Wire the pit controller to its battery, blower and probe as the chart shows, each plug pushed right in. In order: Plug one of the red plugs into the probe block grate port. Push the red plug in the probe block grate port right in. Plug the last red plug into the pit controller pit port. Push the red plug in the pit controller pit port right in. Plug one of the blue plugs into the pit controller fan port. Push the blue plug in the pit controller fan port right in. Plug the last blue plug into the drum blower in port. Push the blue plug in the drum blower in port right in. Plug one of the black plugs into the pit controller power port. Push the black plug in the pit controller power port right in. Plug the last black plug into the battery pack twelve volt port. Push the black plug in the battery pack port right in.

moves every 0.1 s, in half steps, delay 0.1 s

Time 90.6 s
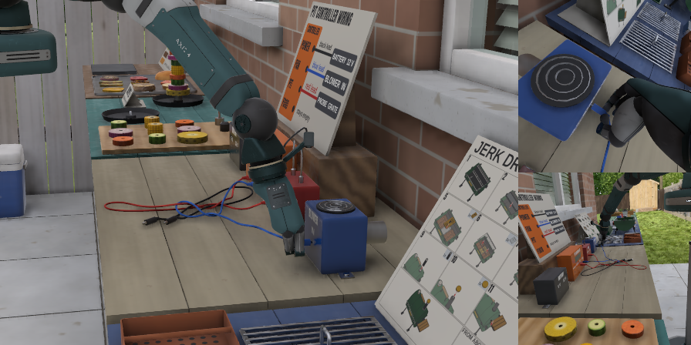C515 R519623569516587546522542412000t515537605i519555607m507544566e442514609

Rm500501498
R515496503
R517496503
R516496501
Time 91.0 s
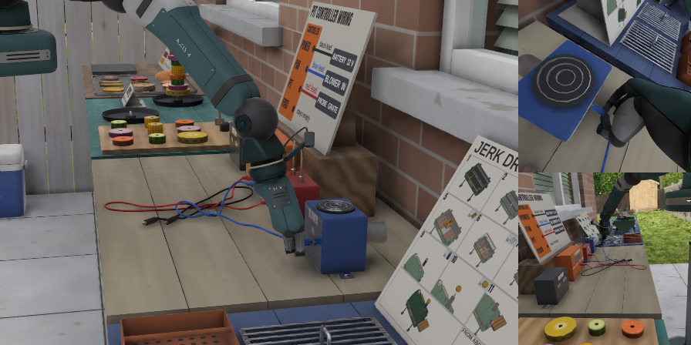C515 R520623569516587546522542412000t514537605i519555607m507544563e442514609

hold
hold
hold
R505498503500500500500
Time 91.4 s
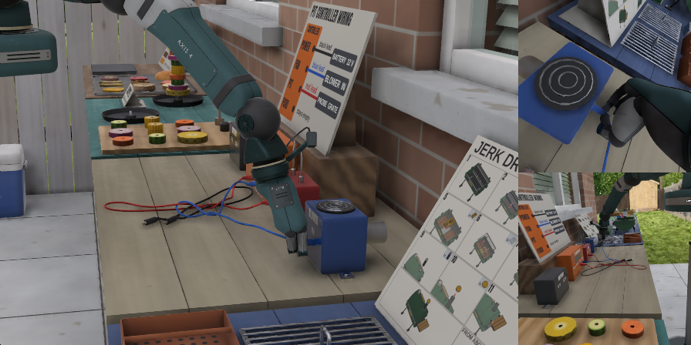C515 R521623569516587546522542412000t514537605i519555607m507545563e442515609

R502500502t505514492i503486491m500500502
R502500502t504504497i501496497m500499506
R502498502t503496501i500505500m500501508
R498498500t503495502i499506501m499499509
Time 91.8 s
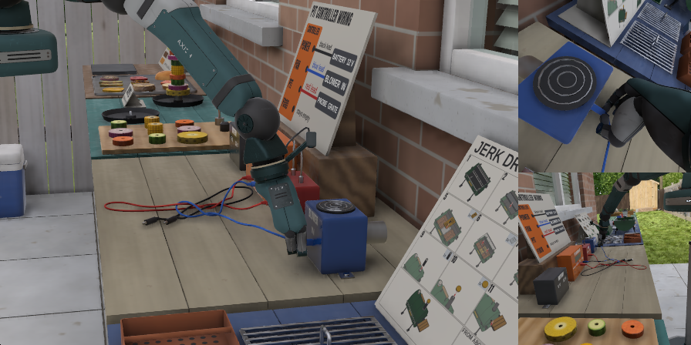C515 R520623569516587546522542412000t515537605i519556607m507544567e442514609

R491498497t503495502i499506501
R487500496i499504501
R485500495500500500500t500499500i500501500m500500501
Ri500499500
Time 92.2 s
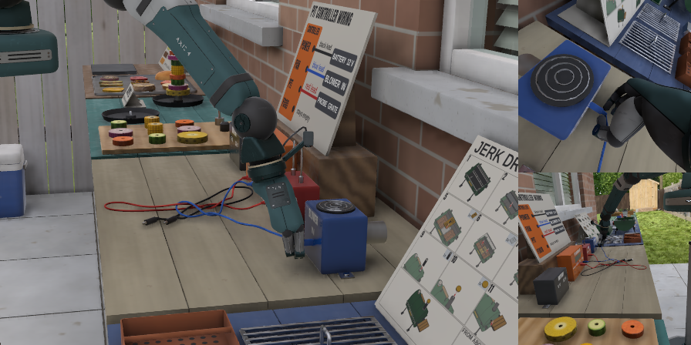C515 R519623569516588546522542412007t519532607i518563608m506543574e441513609

Rt499501499
Rt498501499
hold
R498498502
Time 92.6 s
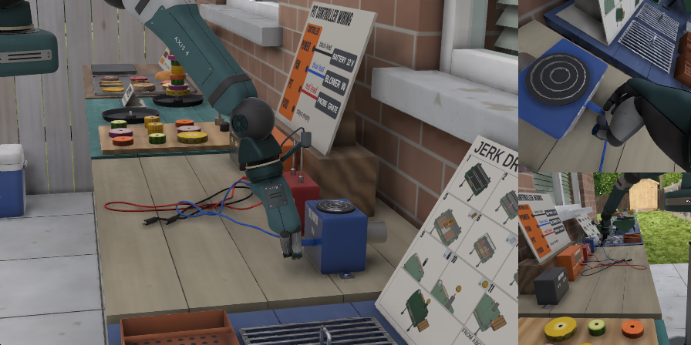C515 R518623568516588546522542412006t519532607i518562608m506543574e441512608

Rt498504500i500495500
hold
R498502500500498498500t499504500i501494500
R500502500i501494500
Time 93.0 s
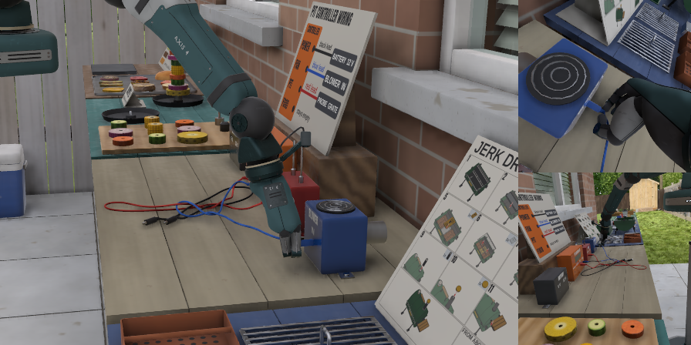C515 R518623569516588546522542412001t518535607i518558608m506543574e441511608

Ri500499499
R502500502500500500500t499502499
R503500504t500503497i501494497
R505498503t501510493i503486493m500500497
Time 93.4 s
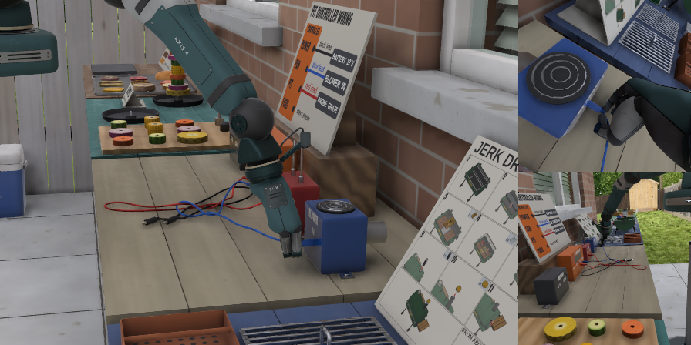C515 R518623569516588545522542412000t518536607i518557608m506543574e441512608

R509498505t502517489i504481488
R511498506t502519488i504481487m500500497
R513498506500500500500m500500497
R517496505m500500497
